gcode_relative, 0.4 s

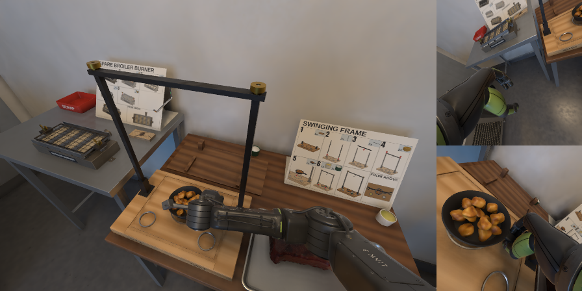R 462 42 814, 6 1 -100, 98 -21 6, 0, tips 18 37 121, 19 46 116, 5 40 108, -9 31 71, -20 33 81. L 180 580 1024, -2 -1 -100, -100 -9 2, 42, tips 15 -18 124, 24 -75 125, 7 -76 125, -10 -40 66, -22 -39 60. Base. Head 0 41. Camera 106 3 1436, 76 0 -65, 0 -100 0

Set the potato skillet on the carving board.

T1 G91 G1 X1.7 Y-0.9 Z-11.8 A-1.4 B0.1 C2.4 S0.0
T2 G91 G1 X0.0 Y0.0 Z0.0 A0.0 B0.0 C0.0 S42.5
